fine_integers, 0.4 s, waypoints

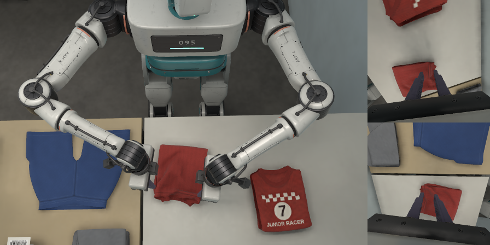R 505 -121 141, 13 12 -99, -98 14 -11, 34. L 536 44 141, 9 -15 -98, 99 -13 11, 34. Base. Camera 649 -10 1246, -29 0 -96, 1 100 -1
50452,-12082,14123,-19517,22367,109,3373,53569,4422,14124,22361,19480,-507,3361,0,0,0

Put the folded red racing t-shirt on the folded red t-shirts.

46575,-10858,13159,-19278,21900,-1297,4277,49376,4458,13214,21904,19194,968,4261,6,-3,0
